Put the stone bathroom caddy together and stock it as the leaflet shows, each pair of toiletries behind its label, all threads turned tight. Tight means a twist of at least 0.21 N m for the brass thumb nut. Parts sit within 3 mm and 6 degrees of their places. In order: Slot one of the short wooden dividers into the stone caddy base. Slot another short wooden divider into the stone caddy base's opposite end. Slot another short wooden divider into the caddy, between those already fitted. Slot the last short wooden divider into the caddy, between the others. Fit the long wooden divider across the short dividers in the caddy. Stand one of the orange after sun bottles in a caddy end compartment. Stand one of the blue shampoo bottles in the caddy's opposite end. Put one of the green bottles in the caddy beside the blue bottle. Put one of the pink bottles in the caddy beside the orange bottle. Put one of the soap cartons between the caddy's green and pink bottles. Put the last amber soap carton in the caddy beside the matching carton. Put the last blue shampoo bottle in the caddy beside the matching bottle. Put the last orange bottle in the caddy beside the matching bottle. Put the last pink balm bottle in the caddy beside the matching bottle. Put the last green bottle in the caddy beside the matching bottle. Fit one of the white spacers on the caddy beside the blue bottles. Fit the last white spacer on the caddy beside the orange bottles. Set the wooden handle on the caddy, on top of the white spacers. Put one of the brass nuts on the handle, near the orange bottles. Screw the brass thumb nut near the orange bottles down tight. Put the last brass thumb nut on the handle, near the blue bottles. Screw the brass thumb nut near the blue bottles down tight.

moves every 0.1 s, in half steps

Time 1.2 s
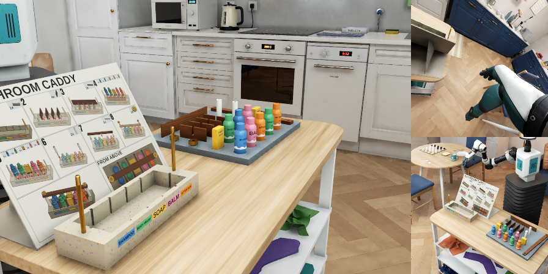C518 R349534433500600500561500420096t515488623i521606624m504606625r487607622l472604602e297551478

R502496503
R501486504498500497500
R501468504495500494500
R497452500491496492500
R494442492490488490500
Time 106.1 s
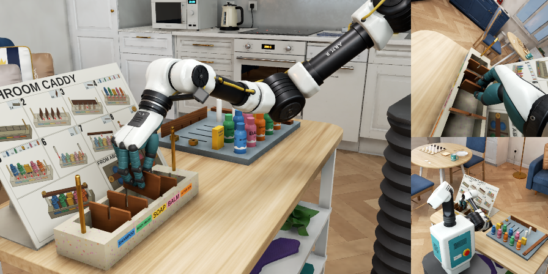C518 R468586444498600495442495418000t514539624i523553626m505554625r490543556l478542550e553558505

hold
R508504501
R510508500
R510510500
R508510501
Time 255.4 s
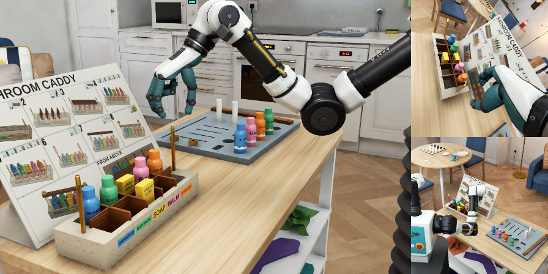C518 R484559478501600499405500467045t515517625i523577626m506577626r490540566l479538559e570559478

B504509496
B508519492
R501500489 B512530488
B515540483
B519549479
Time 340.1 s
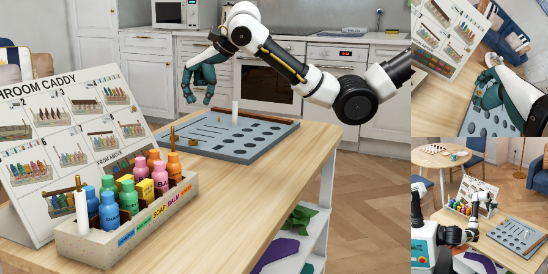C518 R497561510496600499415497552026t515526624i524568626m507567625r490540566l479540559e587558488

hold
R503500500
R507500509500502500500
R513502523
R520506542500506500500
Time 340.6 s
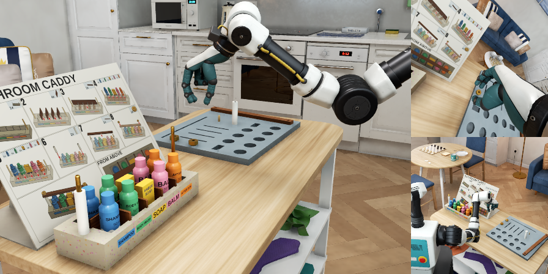C518 R498561512496600499415497552026t515526624i524568626m507567625r490540566l479540559e587558490

R525508559500508500500
R531510575500512500500
R535510587502514499500t500498500i500501500m500502500
R538512597502518499500
R539510599500520497500
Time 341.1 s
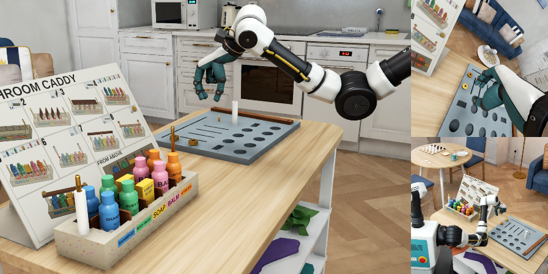C518 R505564531497600500421498561028t515525624i524568626m507569625r490540566l479540559e594559506

R540510600500520497500
R540512600500520497500
R541512602502522499500
R541510602500522500500
R541510602500520500500
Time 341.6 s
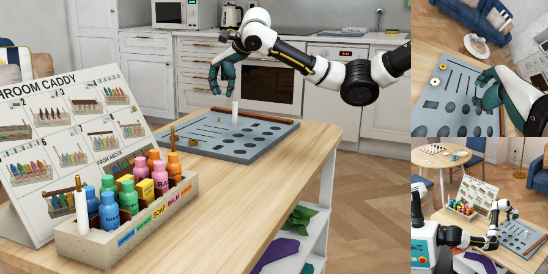C518 R514566555499600500432499574029t514524624i524568626m507569625r490540566l479540559e604554524

R541512602500520497500
R539512599500518497500
R536512591502516499500
R533516578500512500500
R528522562500510500500
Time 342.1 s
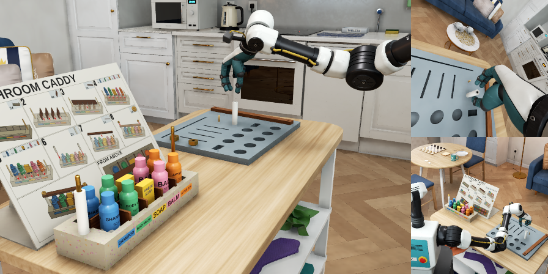C518 R523569580500600500445500583029t515524624i524568626m507569625r490540566l479540559e611547536

R519528541
R510528520
R505524506
R504516499
R503508498
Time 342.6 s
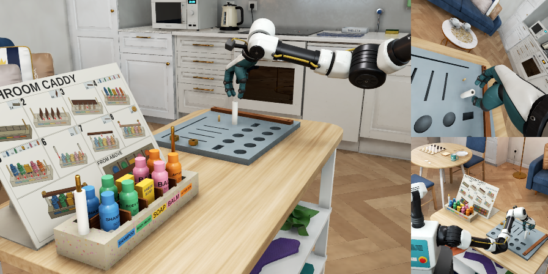C518 R526576588500600500447500585029t515524624i524568626m507569625r490540566l479540559e613547537

hold
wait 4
R502500499
hold
hold
hold
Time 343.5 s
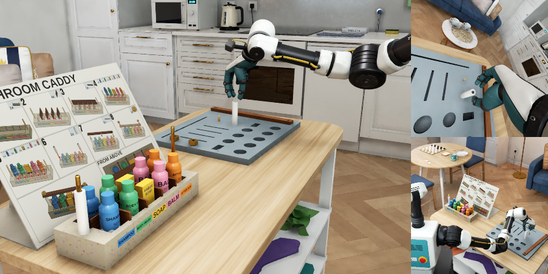C518 R526576588500600500447500585029t515524624i524568626m507569625r490540566l479540559e613547537

R502514496
R502530496
R502548496
R502556499
R503550498
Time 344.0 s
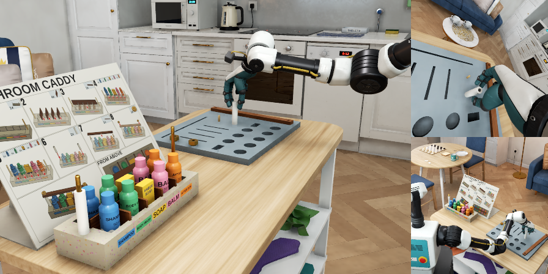C518 R526586588500600499447501585029t515524624i524568626m507569625r490540566l479540559e613550535

R503538498
R503518498
hold
hold
Rt500505500i500494500m500495500
hold
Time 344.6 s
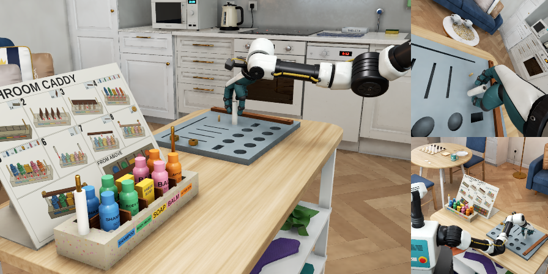C518 R526589588500600500447500585028t515525624i524567626m507568625r490540566l479540559e613552534

Ri500494500m500495500
Rt500504501i499494500m500494500
Rt500503500i500494500m500494500
Rt500504500i500494500m500494500
Ri500497500m500494500
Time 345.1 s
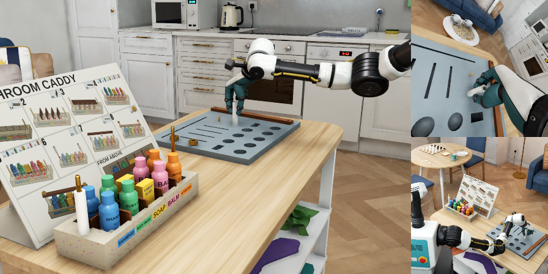C518 R526589588500600500447500585013t514531625i524559626m507559626r490540566l479540559e613552534

Rt501501500i499499499m500494500
Rm500494500
Rt501506499i499495499m499498499
Rt500511497i499493499m499498498r500500498l500500498
Rt500513496i499492498r500500497
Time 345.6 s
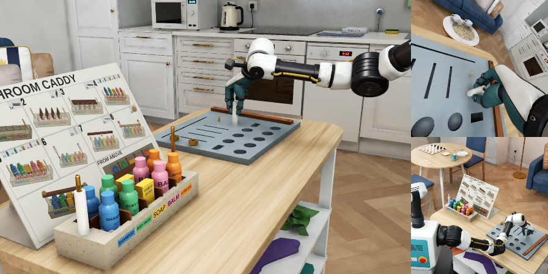C518 R526589588500600500447500585010t515531625i524558626m506555626r490540566l479540559e613552534

Ri499492498m500496498l501500497
Rt501511497r500500497
Rm500494497r500500497l501501498
Ri498492497l500500498
Rr500500497l500500498
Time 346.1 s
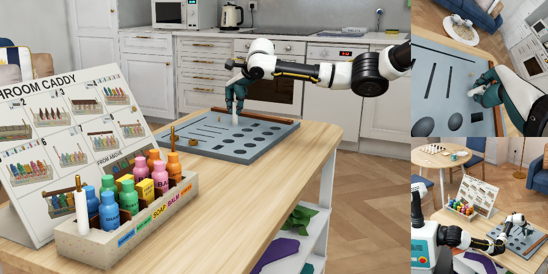C518 R526589588500600500447500585009t514532624i525556626m507555625r490540561l479540555e613552534

hold
R502492499t502512497r500501497l500501498
R502478499l500501498
R502458496t502513497r500501498
R500442487r500501498l500501498
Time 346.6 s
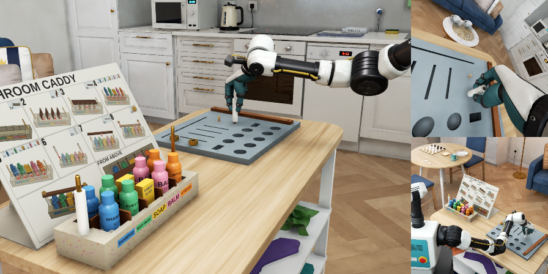C518 R526585587500600500447500585009t514532625i525556626m507555625r490541558l479541552e613551535

R493440468t501513496
R479450438t501514496r499501499
R470462412r499502499
R465468396i498491497m499494497
R465468393t502515495
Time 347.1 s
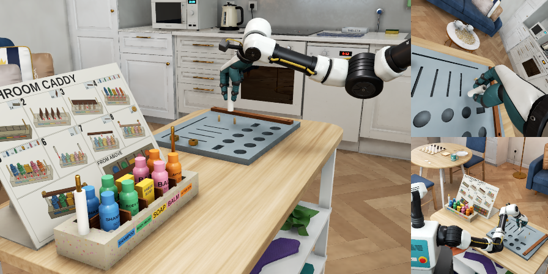C518 R520573572500600500447500585008t514532625i525556626m506555625r490543556l478542551e607553529

R464468391
R464468391500498500500
R462470390500494500500
R464468391500490500500
R464468391500486500500
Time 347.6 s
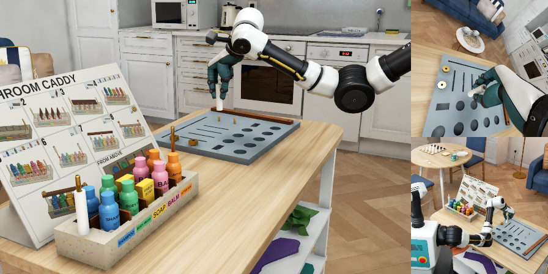C518 R510565545500600500444500583008t514533624i525556626m506555625r490543556l478542551e594557509

R464468391500482500500
R464468391500480500500
R464468391500478500500
R464470391500476500500
R464470391500476500500
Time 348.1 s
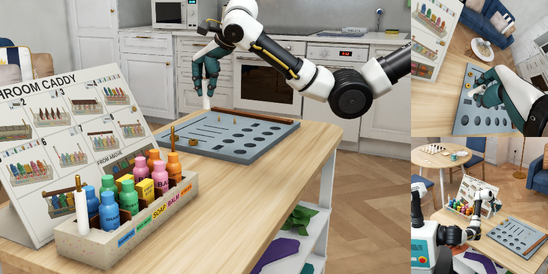C518 R501557518500600500431500572008t514533624i525556626m506555625r490543556l478542551e584554489

R464468391500476500500
R465468393500478500500
R464468391498478501500
R465468393498478501500
R462468393500480500500
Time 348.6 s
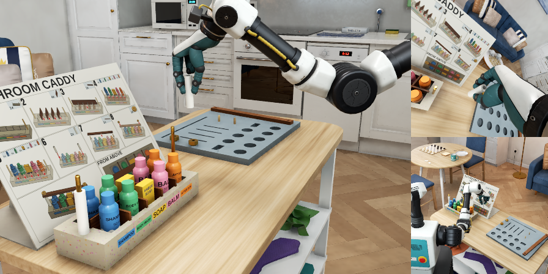C518 R491549491500600500418500557008t514533624i525556626m506555625r490543556l478542551e577546470

R465478400500482500500
R471496411500486500500
R481514434498490501500
R487528457t502514496i497490497
R494530479
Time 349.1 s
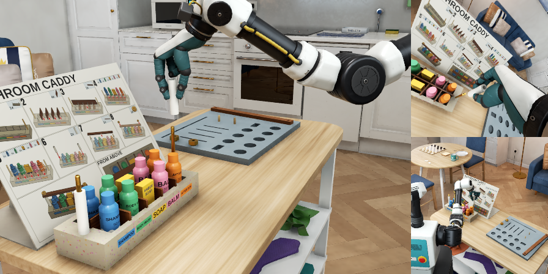C518 R484549471500600500412500548008t514533624i525556626m506555625r490543556l478542551e576540459

R501526492
R502514496
hold
R503504498
hold
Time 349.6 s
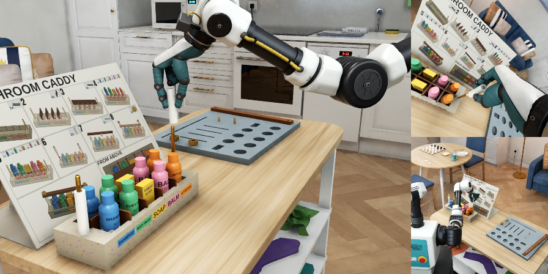C518 R483553470500600499412500548008t514533624i524556627m506555625r490543556l478542551e577541459

hold
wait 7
R502500499
R502500499500500503500
R503502500498498504500
hold
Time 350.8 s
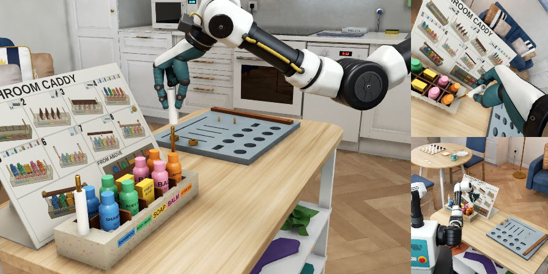C518 R483553470498600499412499547008t514533624i524556627m506555625r490543556l478542551e577542459

R503502500497500502500i497490496m500495498
hold
R502502499498500504500
R502504499498500504500
R503506500498500504500
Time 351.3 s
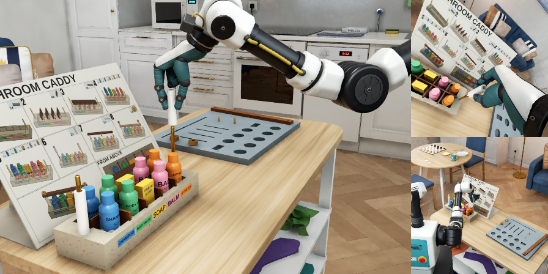C518 R483554471496600496412498547008t514533625i524556626m506555625r490543556l478542551e578544459

R503506500498500504500
R503508500
R503512498498500501500
R503514498
R503514498
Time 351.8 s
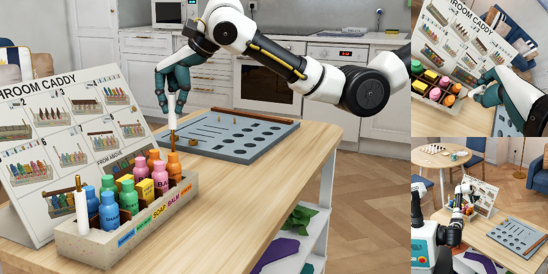C518 R483556471495600495412497547008t514533625i524556626m506555625r490543556l478542551e579546460

R502512499
R502512499
R502512499
R504512499
R504512499
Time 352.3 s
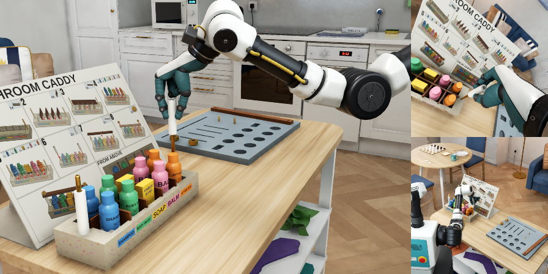C518 R483559471494600495412497547008t514533625i524556626m506555625r490543556l478542551e580548460

R502512499
R502508499
hold
hold
R503514498
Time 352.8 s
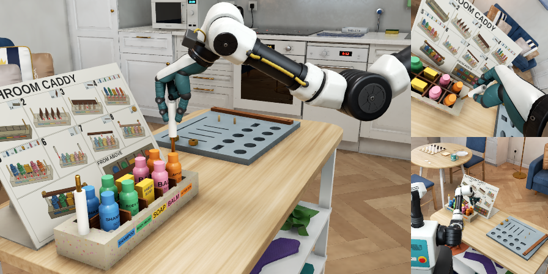C518 R483560471494600495412497547008t514533625i524556626m506555625r490543556l478542551e580548460

R503530498
R503552498
R502562499
R502570499
R502564499
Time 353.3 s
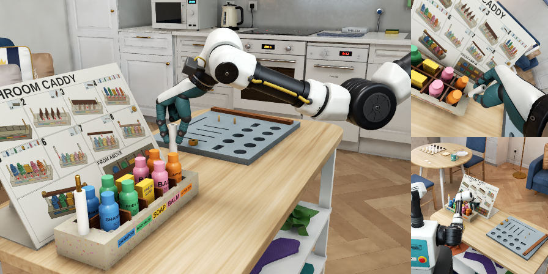C518 R483575471495600495412498547008t514533625i524556626m506555625r490543556l478542551e583553461

R503552498
R503536498t501511497i498492497m500496499
R503520498t500504499i499497499m500499499
Rt500499500i500501500m500501500
Rt500497500i500503500m500503500
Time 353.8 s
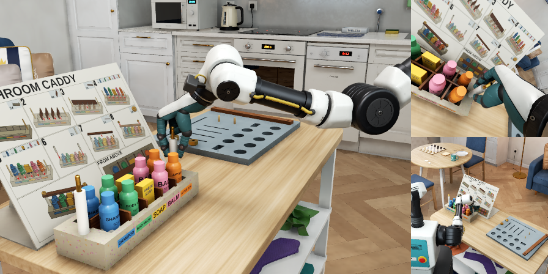C518 R483581471494600495412497547011t514531625i524558627m506557626r490543556l478542551e585556461

Rt500495500i500505500m500505500
Rt501490499i500512499m500512499r500498504l500498504
Rt501495500i500510499r500499504l500499503
Rt501499500i500506499m500506500r500498507l501498506
Ri500500499l501499504
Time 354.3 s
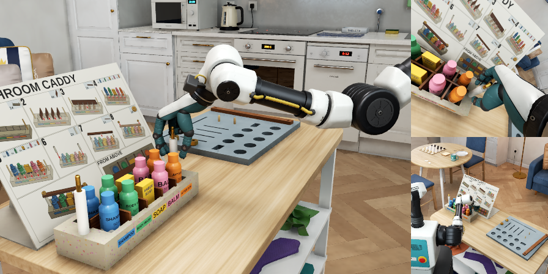C518 R483581471495600495412497547029t514524624i524569626m506568625r490541560l478540554e585556461

Ri500499500r500500504l500500503
Ri500499500r500500502l500500502
Rr500500502l500500502
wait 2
R506500511500496500500r500500501
R512502521500492500500
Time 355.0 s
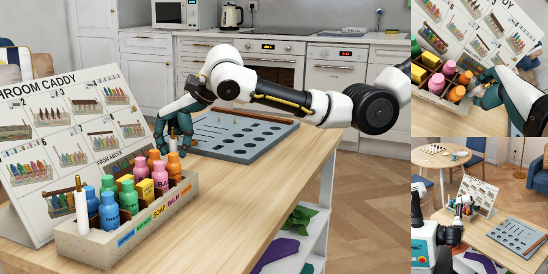C518 R483581471495600495411497546027t515526625i524567625m506568625r490541565l478539559e585556461

R516502533502486499500
R518504536502482499500
R520502542500476500500
R527506545500472500500
R530504548502468499500
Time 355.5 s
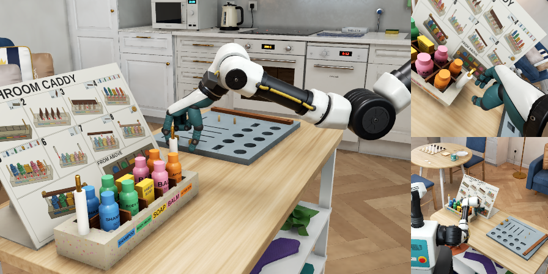C518 R489582482496600495404498528027t515526625i524567625m506568625r490541566l478539559e589562471

R532506548502468499500
R532504544502470499500
R534504540500474500500
R531502534500480500500
R528502526500484500500
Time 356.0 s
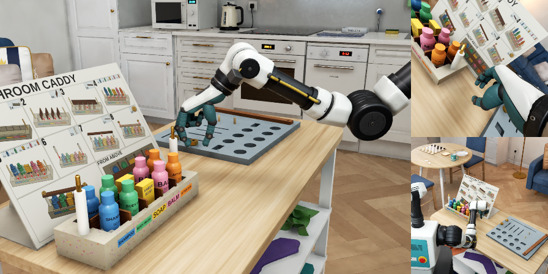C518 R496583493498600495400498505027t515526625i524567625m506568625r490541566l478539559e594567486

R517500515
hold
hold
hold
hold
hold
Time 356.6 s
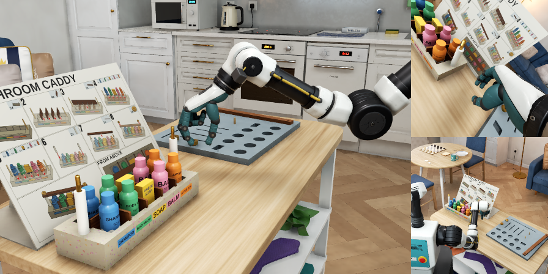C518 R498583494498600495400498503027t515526625i524567625m506568625r490541566l478539559e596567489

B501493498
B501482493
B502470488
R502504509 B502460484
B503451481
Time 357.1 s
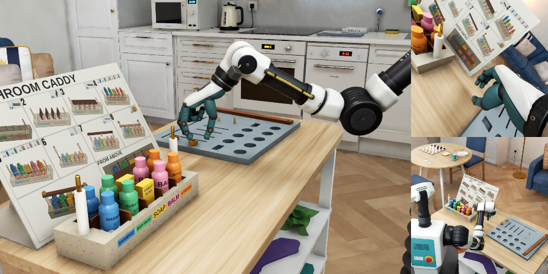C518 R496584511498600495400499506027t515526625i524567625m506568625r490541566l478539559e596567502

B502446478
B503446479
B503448480
B503453482
B503462485
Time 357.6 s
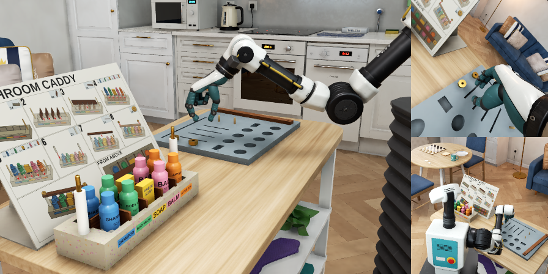C518 R500582545497600495401498513027t515526625i524567625m506568625r490541566l478539559e598569530

B503473489
B502486495
hold
hold
R502500493502498499500
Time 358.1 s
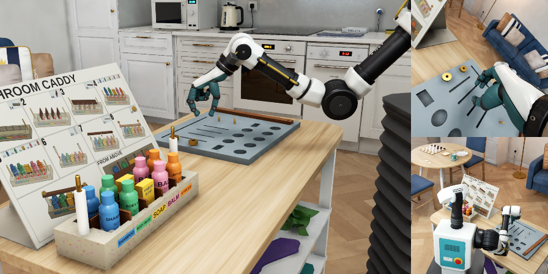C518 R500582558497600495401498515027t515526625i524567625m506568625r490541566l478539559e598569538

hold
hold
hold
hold
hold
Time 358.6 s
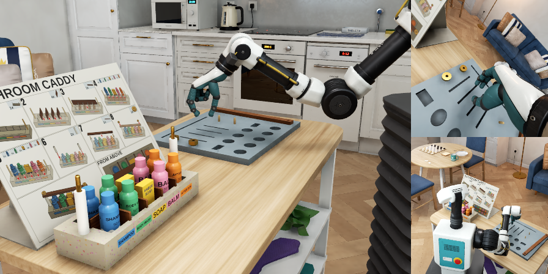C518 R500583559498600495401498515027t515526625i524567625m506568625r490541566l478539559e598568538

R515500509500496500500
R523500523500490500500
R534502537500482500500
R539502543502476499500
R548502552503470500500
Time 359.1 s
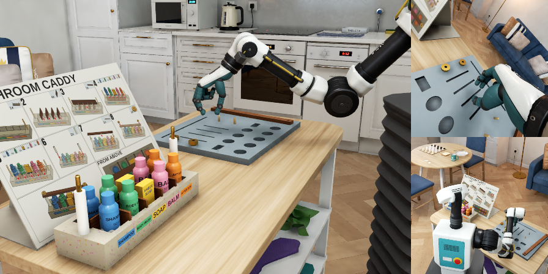C518 R506583565499600495400499504027t515526625i524567625m506568625r490541566l478539559e603569549

R547502554503464500500t500496500i500504500m500504500
R550502558502460499500
R549502556502460499500
R550502555500460500500
R549502553501460502500
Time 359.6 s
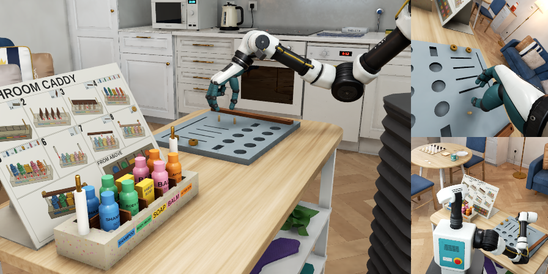C518 R517584580500600497404499471034t515522625i524571625m506572625r490541566l478539559e616561572

R549500553501460502500
R550502555503460500500
R550500558502460499500
R551502556502462499500
R554500559501462502500
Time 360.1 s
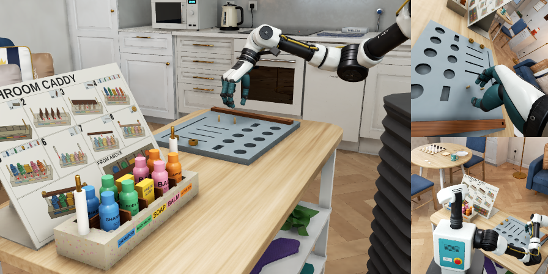C518 R529584594501600499420500440035t515522625i524571625m506572625r490541566l478539559e624549587

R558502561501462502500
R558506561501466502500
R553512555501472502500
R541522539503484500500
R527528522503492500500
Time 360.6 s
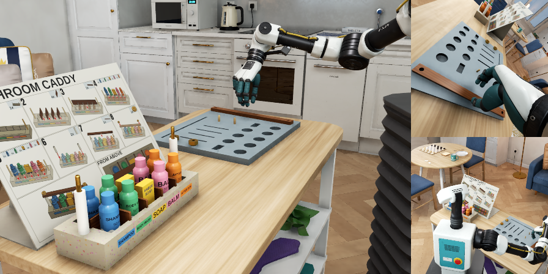C518 R540587608500600499440500420035t515522625i524571625m506572625r490541566l478539559e626542592

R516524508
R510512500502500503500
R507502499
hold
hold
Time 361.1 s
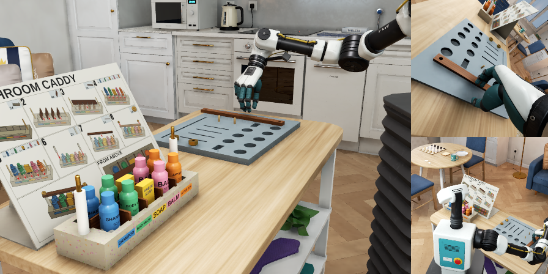C518 R541592610500600499441500419035t515522625i524571625m506572625r490541566l478539559e626543591

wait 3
R508494497
hold
hold
R506480498
R504468495
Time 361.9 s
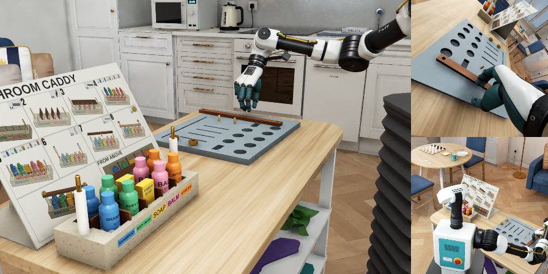C518 R541591609501600499441500419035t515522625i524571625m506572625r490541566l478539559e626543591

R489460483504500502500
R475466471502498503500
R460480465502496503500
R454498467502494503500
R463512475
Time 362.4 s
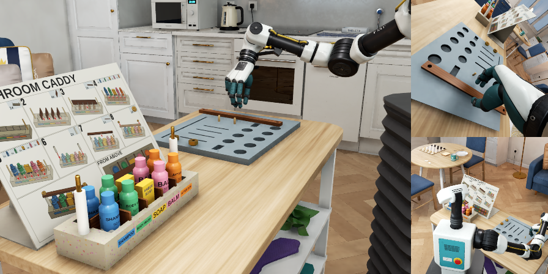C518 R531587603500600500444500417035t515522625i524571625m506572625r490541566l478539559e617546586

R482516486502498503500
R498512494504498505500
R504502495
hold
R502488493
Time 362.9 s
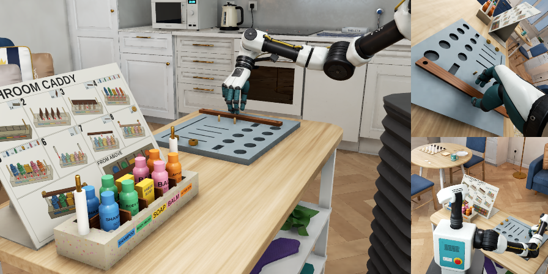C518 R530592603500600500444500417035t515522625i524571625m506572625r490541566l478539559e612548582

R501486492
hold
hold
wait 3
R502482493
hold
